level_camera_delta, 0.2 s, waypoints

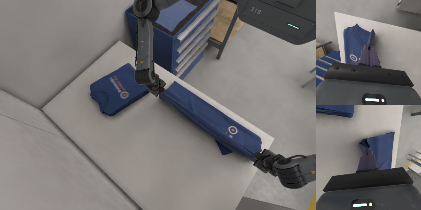R -23 907 490, 19 95 23, 60 -30 74, 4. L 468 907 92, 18 96 23, -60 29 -74, 5. Base. Camera 1029, -4 91 40, 100 5 0

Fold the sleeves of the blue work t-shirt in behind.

R498515498503500498496 L498515498503500497498 B500500500
